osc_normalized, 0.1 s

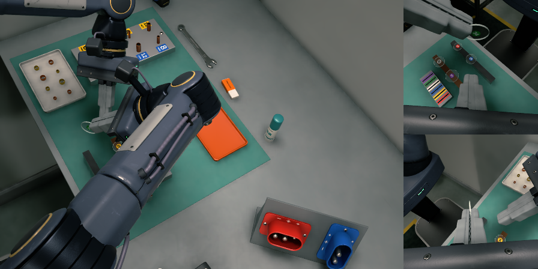R 487 65 201, -56 51 -65, 73 68 -10, 1. L 520 113 149, -41 -53 -74, -68 72 -14, 0. Camera 372 -340 880, 35 37 -86, 83 -54 10

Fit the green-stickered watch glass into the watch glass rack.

[-0.001, -0.019, 0.002, 0.000, 0.000, 0.000, 1.00, 0.010, 0.000, -0.010, -0.001, 0.001, 0.027, 0.27]
